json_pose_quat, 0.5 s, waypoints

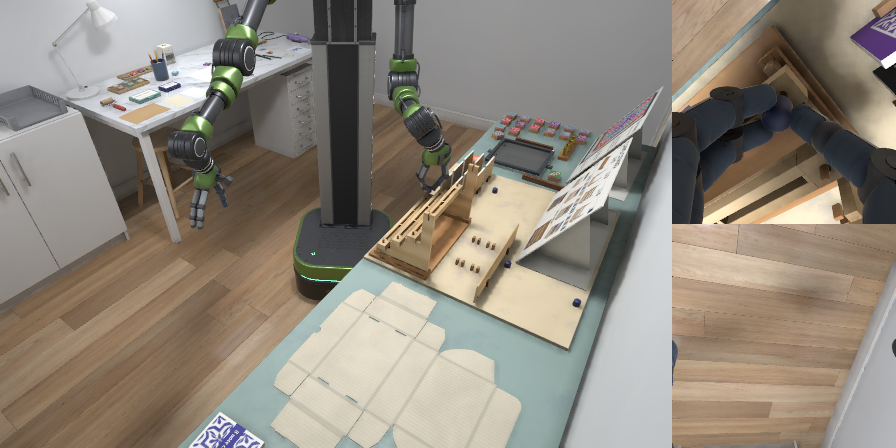R 691 -326 137, 19 -3 -98, 96 -22 19, 126, tips 0 -75 146, 12 74 147, -12 74 147. L 465 328 108, 1 -6 -100, -26 96 -6, 7, tips 0 11 145, 12 -13 146, -12 -13 146. Base. Camera 1711 167 914, -78 -10 -61, -10 99 -3
{"right": {"position": [0.691, -0.326, 0.137], "rotation": [0.071, 0.779, 0.620, 0.063], "gripper": 0.126, "thumb": [0.000, -0.075, 0.146], "index": [0.012, 0.074, 0.147], "middle": [-0.012, 0.074, 0.147]}, "left": {"position": [0.465, 0.328, 0.108], "rotation": [0.004, -0.129, 0.991, -0.030], "gripper": 0.007, "thumb": [0.000, 0.011, 0.145], "index": [0.012, -0.013, 0.146], "middle": [-0.012, -0.013, 0.146]}, "base": [0.000, 0.000, 0.000]}

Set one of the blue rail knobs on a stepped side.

{"right": {"rotation": [0.072, 0.779, 0.620, 0.063]}, "left": {"position": [0.464, 0.330, 0.101], "gripper": 0.000, "thumb": [0.000, 0.002, 0.141], "index": [0.012, -0.005, 0.144], "middle": [-0.012, -0.006, 0.144]}}
